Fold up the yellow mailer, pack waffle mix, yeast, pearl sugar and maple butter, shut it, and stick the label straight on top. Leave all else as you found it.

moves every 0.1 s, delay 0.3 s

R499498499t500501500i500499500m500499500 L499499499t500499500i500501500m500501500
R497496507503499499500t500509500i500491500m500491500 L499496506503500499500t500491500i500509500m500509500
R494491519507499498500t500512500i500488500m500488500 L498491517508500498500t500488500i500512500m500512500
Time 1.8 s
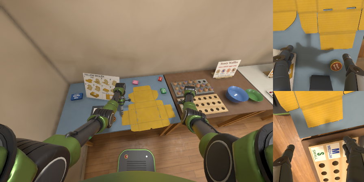C556 R611727352500600500499500600126t500425646i512574647m488574647e580637296 L468727359500600500501500400126t500575645i512426647m488426647e455639297

R489484536512498498500t500511499i500489499m500489499 L497484532514500497500t500489500i500511500m500511500
R483476550517497497500t500510499i500490499m500490499 L495476544518501496500t500489500i500511500m500511500
R478469558520496497500t500511500i500489500m500489500 L493468551521501496500t500489500i500511500m500511500
R473464562522495497500t500512500i500488500m500488500 L491463554523502496500t500489500i500511500m500511500
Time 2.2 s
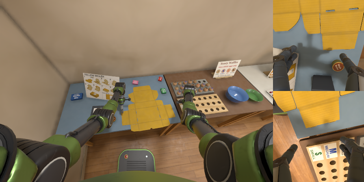C556 R610725357501600506498494600108t500437646i512561647m488561647e578637296 L468725364501600506501506400109t500564646i512438647m488438647e454639297

R469461560522496498500t500505501i500496501m500496501 L490458552524502496500t500494500i500503500m500503500
R466458558521496499500t500516500i500488500m500488500 L488454550523502497500t500492500i500506500m500506500
R462455553521496500500t500502500i500498500m500498500 L487450546523502497500t500497500i500503500m500503500
R460453550520496501500t500514498i500489499m500489499 L485447543522502498500t500497500i500504500m500504500
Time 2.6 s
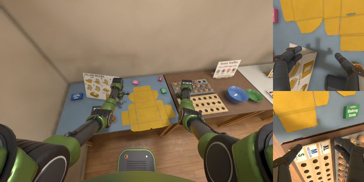C556 R604717374503597524494476597084t500449646i512550647m488550647e575638297 L466716379505596526500526403086t500552646i512449647m488449647e453639297

R457452546520495502500t500497500i500501500m500501500 L483444539522503499500t500489499i500508500m500508500
R455450542519495502500t500496500i500502500m500502500 L482442535521503499500t500478497i500516499m500516499
R453448538518495503500 L481439530521503500500t500496500i500504500m500504500
R451447534518495503500 L480438526520503501500t500510501i500495500m500495500
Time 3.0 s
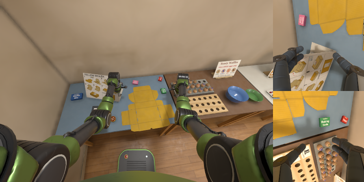C556 R593703392502589545490456589066t500459645i512542647m488542647e570638298 L462701394509587548499548412077t500547646i512453647m488453647e451640296

R449446530517495504500 L480436521519503501500t500514501
R448446526517495505500 L479436518519503502500
R446445521516495506500 L480440513517502502500
R445445517516494506500 L483447509515502502500
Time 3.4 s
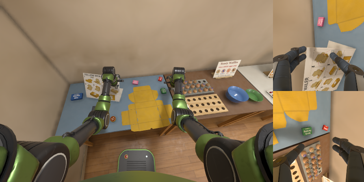C556 R576685406496577563487437577075t500453646i512545647m488545647e564639298 L456679406511573567496568427071t500544646i512457647m488457647e448641295

R449448512514494506500 L487461505511501502500i500499500m500499500
R456454508512495505500 L492476502
R468467505509496504500
R481480502
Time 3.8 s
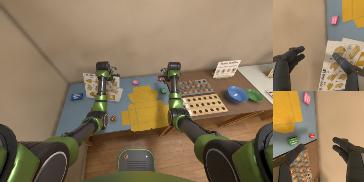C556 R561670412489567574487426566075t500453646i512546647m488546647e561639298 L451663410512562578493578438075t500547646i512455647m488455647e446641294

L500498499501500500500
hold
hold
hold
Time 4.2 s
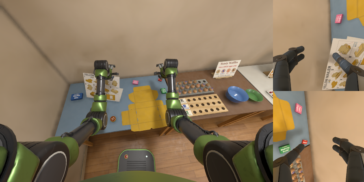C556 R551659414483559579488419558075t500453646i512546647m488546647e558639298 L449659410511559580492581442076t500547646i512454647m488454647e446641294

hold
hold
R500499498 L500499498
R500498498
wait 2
R500499498
hold
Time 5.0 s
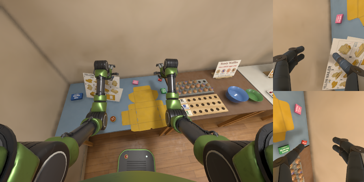C556 R551659414483559579488419558075t500453646i512546647m488546647e558639297 L449659410511559580492581442076t500547646i512454647m488454647e446641294

hold
B499499500
B495494502
B488485506
B480474510
B473464513
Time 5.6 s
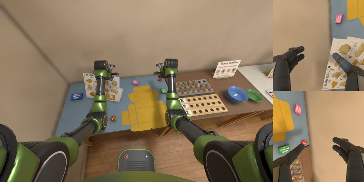C556 R551659414483559579488419558075t500453646i512546647m488546647e558640297 L449659410511559580492581442076t500547646i512454647m488454647e446641294

B467457515
B463452517
B461450518
L499500500 B461450518
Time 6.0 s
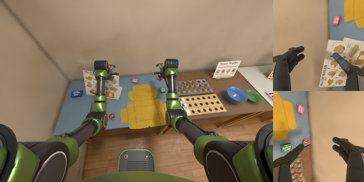C556 R552659412483559579487419558075t500453646i512546647m488546647e562640294 L451659409512559580492581442076t500547646i512454647m488454647e450642290

B463452518
B467456516
B472463514
B478471511
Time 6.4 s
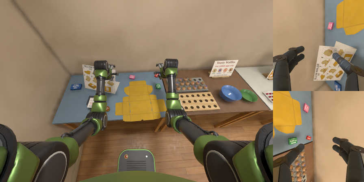C556 R551659414483559579488419557075t500453646i512546647m488546647e559640297 L449659410511559580492581442076t500547646i512454647m488454647e447642292

B485481507
B493491503
hold
hold
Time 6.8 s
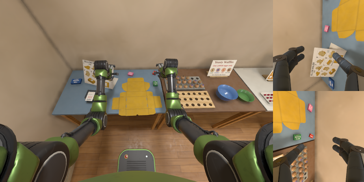C556 R550659415483559579488419557075t500453646i512546647m488546647e556639298 L449659411511559580492581442076t500547646i512454647m488454647e445641295

hold
hold
hold
hold
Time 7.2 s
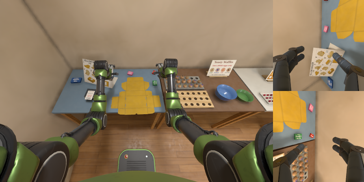C556 R551659414483559579487419558075t500453646i512546647m488546647e558639297 L449660410511559580492581442076t500547646i512454647m488454647e446641294

hold
hold
hold
hold
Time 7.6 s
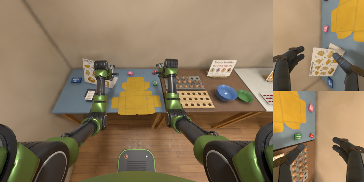C556 R551659414483559579488419557075t500453646i512546647m488546647e557640297 L449659410511559580492581442076t500547646i512454647m488454647e446642294

hold
hold
hold
hold
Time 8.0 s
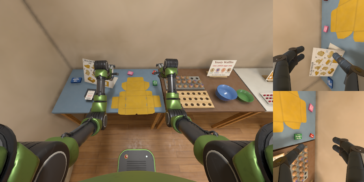C556 R551659414483559579488419558075t500453646i512546647m488546647e558639297 L449659410511559580492581442076t500547646i512454647m488454647e446641294

R500503499e500502502 L500503499e500502502
R500508499e500507502 L500508499e500507502
R500514499e500513502 L500514499e500513502
R500519499e500519502 L500519499e500519502
